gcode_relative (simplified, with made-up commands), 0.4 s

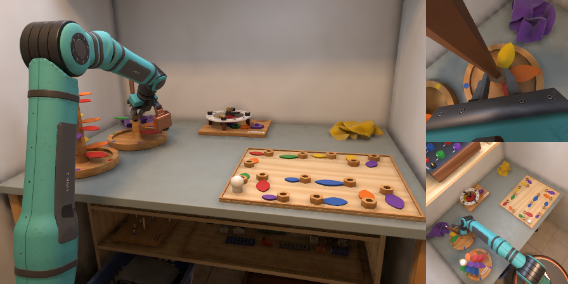R 861 120 116, 34 55 -76, 85 -53 0, 32. Base. Camera -456 -512 456, 93 22 -31, 21 -98 -4

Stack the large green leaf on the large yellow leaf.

G91 G1 X-0.4 Y0.4 Z-1.8 A-0.2 B-0.2 C0.0 S41.9
